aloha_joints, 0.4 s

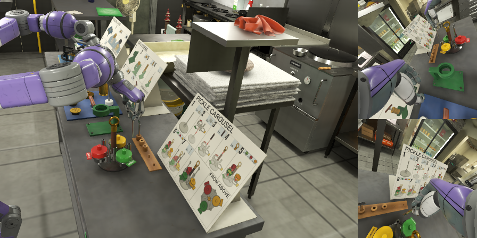R joints 133 35 -106 103 -112 93 -74, 557 -159 207, 2 -1 -100, 77 -64 2, 0, tips 15 37 124, 24 52 126, 7 53 125, -10 40 61. L joints 128 62 -100 97 107 -55 -16, 538 222 202, 0 0 -100, -66 75 -1, 33, tips 15 -23 124, 24 -70 125, 6 -70 125, -10 -40 66. Torso joints 452. Base. Camera 250 -1068 748, 42 77 -49, 90 -42 11
[2.227, 1.075, -1.742, 1.699, 1.864, -0.968, -0.286, 0.34, 0.015, -0.023, 0.124, 0.024, -0.070, 0.125, 0.006, -0.070, 0.125, -0.010, -0.040, 0.066, 2.328, 0.611, -1.854, 1.800, -1.955, 1.617, -1.283, 0.00, 0.015, 0.037, 0.124, 0.024, 0.052, 0.126, 0.007, 0.053, 0.125, -0.010, 0.040, 0.061, 0.452, 0.000, 0.000, 0.000]

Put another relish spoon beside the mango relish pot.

[2.227, 1.075, -1.742, 1.698, 1.864, -0.969, -0.286, 0.34, 0.015, -0.022, 0.124, 0.024, -0.071, 0.125, 0.006, -0.070, 0.125, -0.010, -0.040, 0.066, 2.303, 0.563, -1.861, 1.774, -1.930, 1.640, -1.283, 0.00, 0.016, 0.041, 0.123, 0.023, 0.049, 0.125, 0.006, 0.051, 0.124, -0.010, 0.040, 0.062, 0.452, 0.000, 0.000, 0.000]
